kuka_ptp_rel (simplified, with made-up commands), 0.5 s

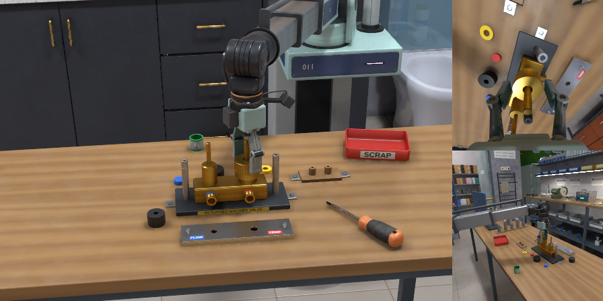R joints 23 97 197 197 0 -98 46, 831 -326 97, 0 0 -100, 93 37 0, 63. Torso joints 503. Base. Camera 2130 -461 798, -89 6 -46, 8 100 -2

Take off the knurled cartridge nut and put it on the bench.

PTP_REL {A1 0.03, A2 0.00, A3 -0.2, A4 -0.3, A5 0.14, A6 0.18, A7 63.87}
